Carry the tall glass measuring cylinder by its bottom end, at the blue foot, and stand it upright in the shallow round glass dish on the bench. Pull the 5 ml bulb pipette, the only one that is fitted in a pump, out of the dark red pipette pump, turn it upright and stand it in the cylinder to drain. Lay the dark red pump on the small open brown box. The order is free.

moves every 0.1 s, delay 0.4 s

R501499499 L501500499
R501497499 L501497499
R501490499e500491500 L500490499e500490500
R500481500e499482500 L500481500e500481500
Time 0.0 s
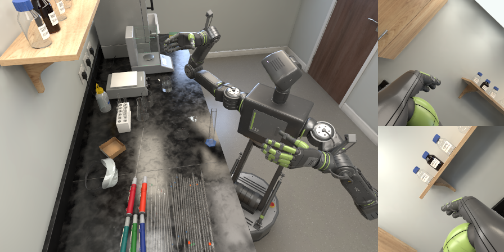C545 R488608478475495403403497525096t515488623i521606624m504606625r487607622l472604602e505679548 L568635374429496570565535567096t515512623i521394624m504394625r487393622l472396602e668703349

R500474499e500475500 L501475500e500476500
R501473499e502473501 L500474499e498476499
R501474499e502475501 L501474499e498476499
R501478500e500479500 L501478499e501479500
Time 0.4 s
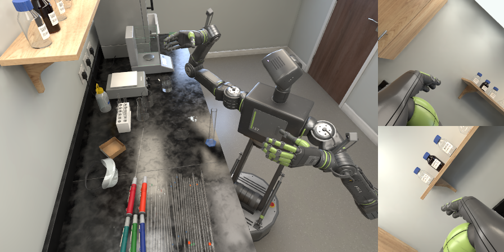C545 R488605478475495403403497525096t515488623i521606624m504606625r487607622l472604602e505677548 L568632374429496570565535567096t515512623i521394624m504394625r487393622l472396602e668701348

R501485500e496486498 L501486500e504484502
hold
hold
hold
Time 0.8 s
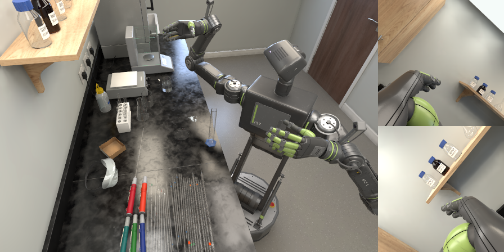C545 R488593478475495403403497525096t515488623i521606624m504606625r487607622l472604602e506664548 L568620373429496570565535567096t515512623i521394624m504394625r487393622l472396602e668689348

hold
hold
R501502498501498501500t500508501i500493501m500492500r500492500l500494503 L501499499
R500507496503496501500t500512501i500488501m500488500r500488500l500491505
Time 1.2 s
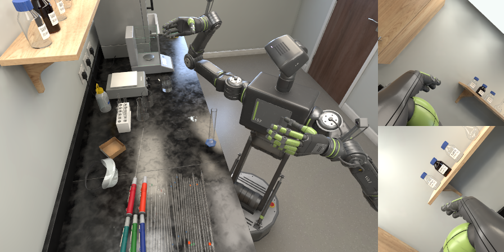C545 R488592477475495403403497525096t515488623i521606624m504606625r487607622l472604602e505662548 L568619373429497570565535567096t515512623i521394624m504394625r487393622l472396602e669687349

R500513494506493503500t500512501i500486501m500488500r500488500
R500518493508490504500t500512500i500489500m500488500r500488500l500494503
R500522492510487505500t500505500i500499500m500498500r500494500l501495502
R501525491511486505500t500512500i500495500m500497500r500494500l501493502
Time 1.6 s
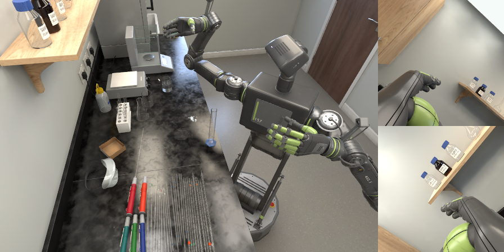C545 R488593477478496403403495522089t515495624i521598626m504599625r488600622l472599605e503664546 L568619373429496570565535567096t515512623i521394624m504394625r487393622l472396602e668687349

R501526490511485506500t500505500m500495500r500496500l500497501
R500526489511485506500i500496500m500495500r500496500l500495501
R500526488512485505500i500497500m500495500
R500526487512485506500t500511499i500495500
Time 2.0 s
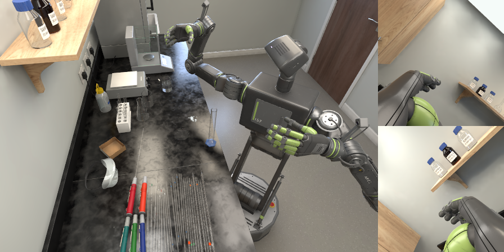C545 R488603473495509401401487504070t515506624i521590626m504591625r488589622l473591608e507673550 L568619373429497570565535567096t515512623i521394624m504394625r487393622l472396602e668687349

R500526487512485506500t501524497i500488499m500495499
R501526488512485506500t500498500i500500499m500499500
R501526488512486506500i500504500
R501526488512486506500
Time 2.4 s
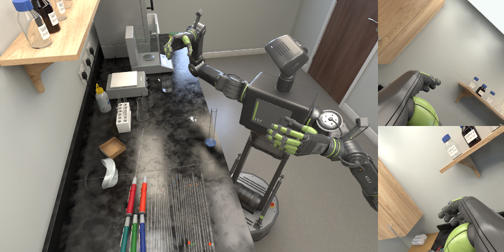C545 R489616468516526405404480478058t515511624i521584626m504585625r488585622l473586609e511678552 L568619373429496570565535567096t515512623i521394624m504394625r487393622l472396602e668687349

R501526487512485506500
R501526487512485506500
R502526486511485506500
R502527487511485506500
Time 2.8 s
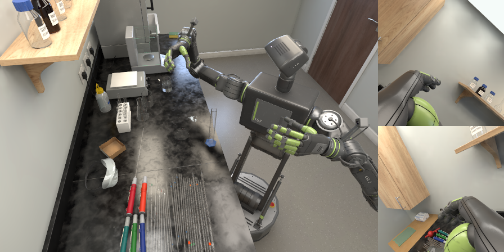C545 R490628464533544416414478455058t515511624i521584625m504584625r488585622l473586609e510679551 L568619373429497570565535567096t515512623i521394624m504394625r487393622l472396602e668687349

R502527487512485506500e488496492
R502526487512486506500
R502527487511486506500
R504529488510485505500
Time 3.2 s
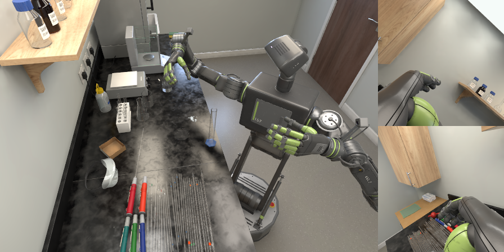C545 R490641459545560434428481433060t515510624i521585625m504584625r488585622l473586609e507678549 L568619373429496570565535567096t515512623i521394624m504394625r487393622l472396602e668687349

R507533490508483505500
R509537493506483504500
R512541495504482503500
R514543497503481503500
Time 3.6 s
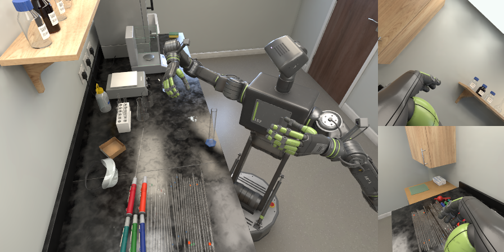C545 R491652455551572453444487418060t515510624i521585625m504584625r488585622l473586609e503676546 L568619373429496570565535567096t515512623i521394624m504394625r487393622l472396602e668687348

R514544498502481502500
R515545498501481502500e500502499
R515545498502481502500e496501496
R515545498502481502500
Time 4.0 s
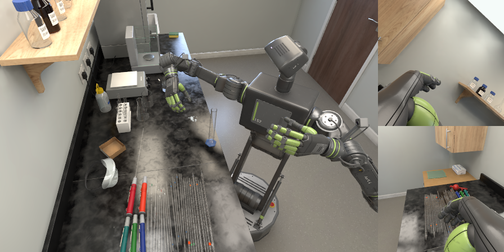C545 R496672453558578477472492404060t515510624i521585625m504584625r488585622l473586609e503675546 L568619373429496570565535567096t515512623i521394624m504394625r487393622l472396602e668687348

R515546498502481502500
R515545497501480503500
R515545497502480503500
R515544498502481502500
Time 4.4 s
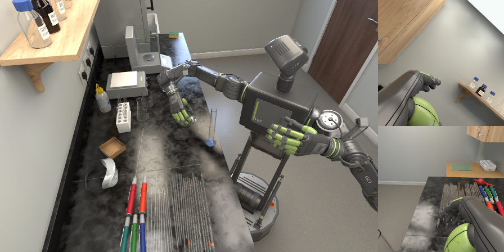C545 R501689453560580494497495400060t515510624i521585625m504584625r488585622l473586609e502675545 L568619373429496570565535567096t515512623i521394624m504394625r487393622l472396602e668687349

R514540498502483502500
R512535499501486502500
R509525499501490502500
R507515500501493501500
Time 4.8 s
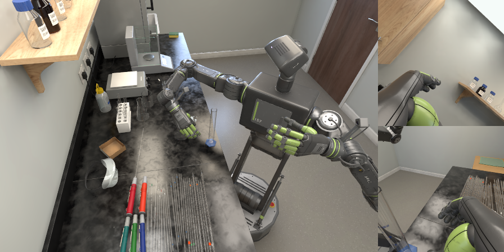C545 R507709452557581513526498404060t515510624i521585625m504584625r488585622l473586609e497672540 L568619373429496570565535567096t515512623i521394624m504394625r487393622l472396602e668687349

R504507500500496501500
hold
hold
hold
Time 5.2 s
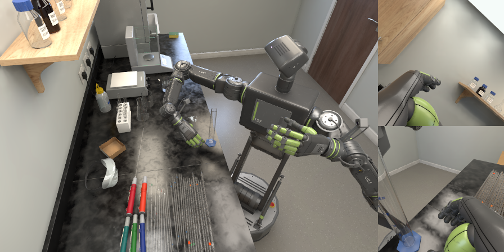C545 R512723452552582526545500411060t515510624i521585625m504584625r488585622l473586609e490670532 L568619373429496570565535567096t515512623i521394624m504394625r487393622l472396602e668687349

hold
hold
R502497500
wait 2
R501499501
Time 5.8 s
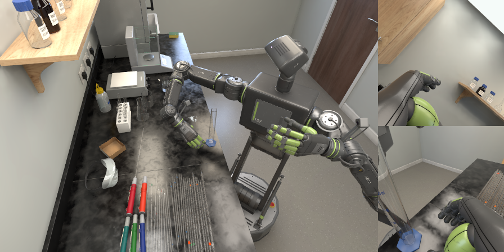C545 R512724452551582527546500411060t515510624i521585625m504584625r488585622l473586609e489670531 L568619373429496570565535567096t515512623i521394624m504394625r487393622l472396602e668687349

hold
R502500502t500502500r500498500l500498500
R509508507t500506500i500497500m500498500
R518516512t500504500i500496500m500495500r500496500l500496500
R525522516i500495500r500496500
R528523517t500508500i500496500m500498500
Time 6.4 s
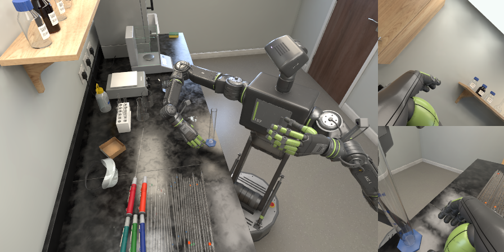C545 R512724452551582527546500411060t515510624i521585625m504584625r488585622l473586609e490670531 L568619373429496570565535567096t515512623i521394624m504394625r487393622l472396602e668687349

R526518515t499500500i500499500
R522512512t500499500m500499500e509502510
R516507508e507503508
R511503505
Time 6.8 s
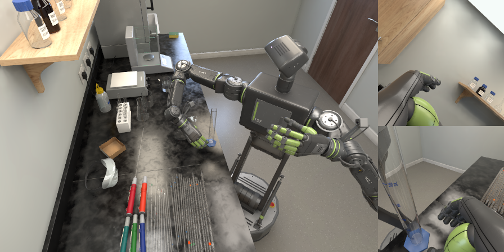C545 R518730456551582527546500411052t515514624i521581625m504580625r488581622l473582609e492670535 L568619373429496570565535567096t515512623i521394624m504394625r487393622l472396602e668687349

R506500503
Rm500501500
hold
hold
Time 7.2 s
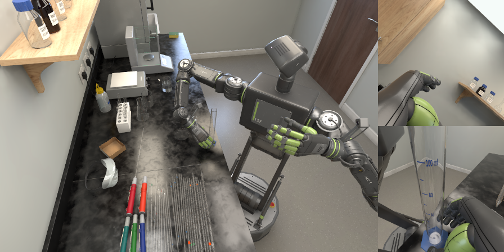C545 R528736462551582527546500411050t515515624i521580625m504579625r488580622l473582609e495671539 L568619373429496570565535567096t515512623i521394624m504394625r487393622l472396602e668687349

hold
hold
R501500501
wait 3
Rt500505500i500495500m500495500r500495500l500496500
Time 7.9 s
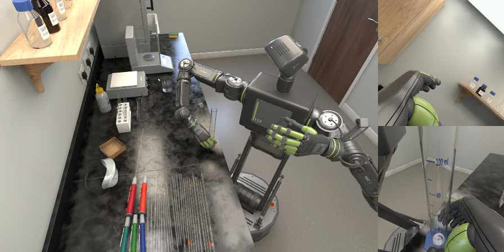C545 R529736462551582526546500411050t515514624i521580625m504580625r488580622l473582609e496671540 L568619373429496570565535567096t515512623i521394624m504394625r487393622l472396602e668687349

hold
Ri500495500m500495500r500495500
Rt500504500i500495500m500495500r500495500l500496500
Rt500504500i500495500m500495500r500495500
Rt500504500i500495500m500495500r500495500l500496500
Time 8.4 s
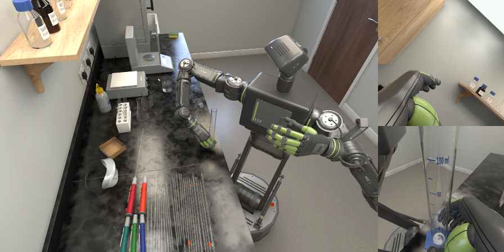C545 R529737463551582526546500411044t515517624i521576626m504576625r488577622l473579609e496671540 L568619373429496570565535567096t515512623i521394624m504394625r487393622l472396602e668687349

Rt500504500i500494500m500495500r500495500l500496500
Rt500504500i500494500m500495500r500495500l500496500
Rt500504500i500494500m500495500r500495500l500496500
Rt500505500i500494500m500495500r500495500l500496500
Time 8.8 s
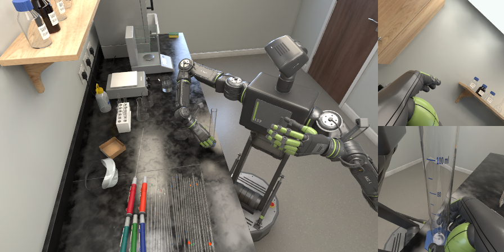C545 R529737463551582526546500411034t515522624i521570626m504570625r488571622l473575609e496671540 L568619373429496570565535567096t515512623i521394624m504394625r487393622l472396602e668687349

Rt500502500i500499500m500499500r500494500l500492500
Rt500509498i500496499m500499499l500492500
R500500500t501516495i500493497m500497498
Rt501520494i500490497m500495498
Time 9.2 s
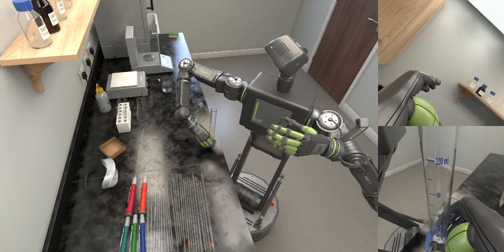C545 R529737463551582526546500411026t515524625i521565626m504566626r488565622l473571609e496671540 L568619373429496570565535567096t515512623i521394624m504394625r487393622l472396602e668687349

R501497500t501518495m500494498
R501493501t501518495i499489497m500492498r500498500l500498500
R499486501
R495478502
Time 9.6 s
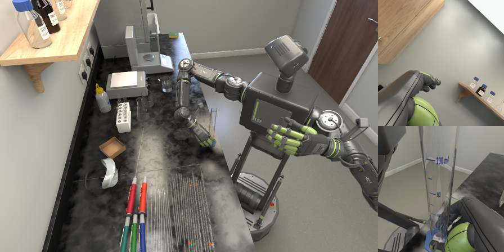C545 R529737462551582526546500411023t515527624i522564625m504566625r488560622l473562609e496671539 L568619373429496570565535567096t515512623i521394624m504394625r487393622l472396602e668687349

R488475505500501500500
R479478508500502500500
R470485511500503500500
R462492513500504500500e507504506
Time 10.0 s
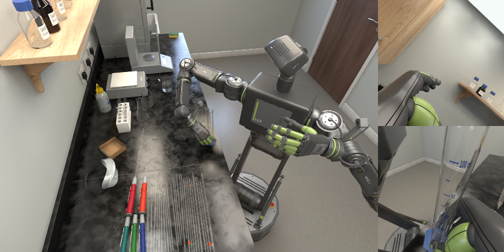C545 R528732463551582526546500411023t515527624i521564626m503566626r488558622l473560609e498671541 L568619373429496570565535567096t515512623i521394624m504394625r487393622l472396602e668687349

R457496515500505499500e504504503
R456498516500505499500e501501501
R457499515500505500500e497500497
R459500514501504501500e495499496
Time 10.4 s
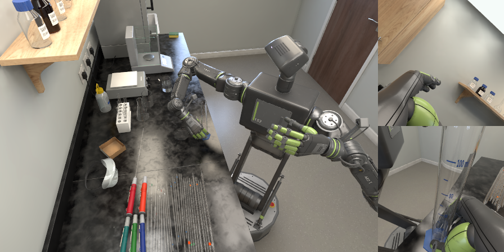C545 R515725467552582524542500409023t515527624i521564626m503566626r488558622l473560609e502672545 L568619373429496570565535567096t515512623i521394624m504394625r487393622l472396602e668687349

R464503512501503501500e493501493
R472508510500502500500e491498492
R480510507e492498492
R489510504
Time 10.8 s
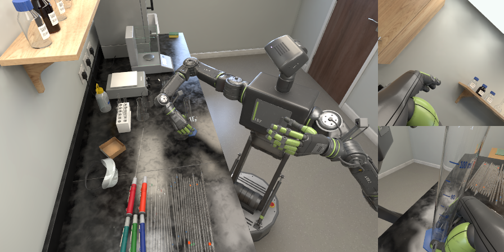C545 R498725472554582520536499407023t515527624i521564626m503566626r488558622l473560609e502672545 L567619373429497570565535567096t515512623i521394624m504394625r487393622l472396602e668687349

R495506502
hold
hold
hold
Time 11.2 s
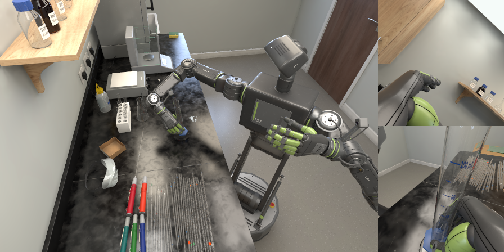C545 R486729476555581519533499406023t515527624i521564626m503566626r488558622l473560609e498672542 L567619373429497570565535567096t515512623i521394624m504394625r487393622l472396602e668687349

hold
hold
R502498499
hold
R502498500
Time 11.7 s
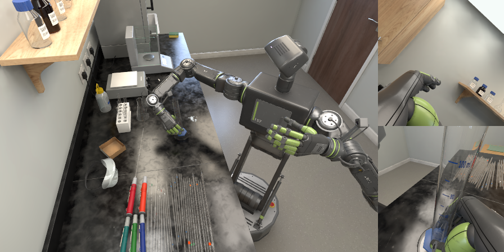C545 R486730477555582519533500406023t515527624i521564626m503566626r488558622l473560609e498672541 L567619373429497570565535567096t515512623i521394624m504394625r487393622l472396602e668687349

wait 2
R502499501500500503500
R503500502499500505500
R504503502498501507500
R504505503498500507500
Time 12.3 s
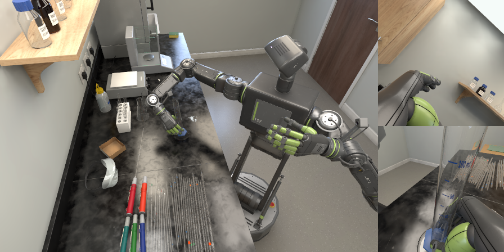C545 R486730476554582519533500406023t515527624i521564626m503566626r488558622l473560609e498672541 L567619373429496570565535567096t515512623i521394624m504394625r487393622l472396602e668687349

R503507502498500505500
R502508501499500503500t502513497i499491498m501494498
R501507500t501504499i500497499m500498499
R501505500t500499500i500501500m500501500r500501500l500501500
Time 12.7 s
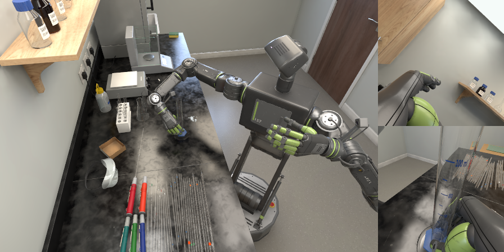C545 R486732477548586517533501406023t515527624i521564626m503566626r488558622l473560609e500672544 L567619373429497570565535567096t515512623i521394624m504394625r487393622l472396602e668687349

Rt499497500i500503500m500503500r500504500l500504500
Rt500496500i500505500m500505500r500506500l500506500
Rt500485499i500517499m500515499r500519500l500515501
Rt500489500i500514500m500513500r500517500
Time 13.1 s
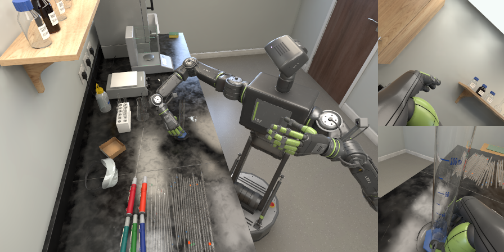C545 R487735477545588516533501406025t515525624i521565626m504566626r488558622l473560609e501672545 L567619373429497570565535567096t515512623i521394624m504394625r487393622l472396602e668687349

Ri500509500m500508500r500514500l500513500
R500498500r500506500l500509499
R496495499r500503500
R491491497t500501500
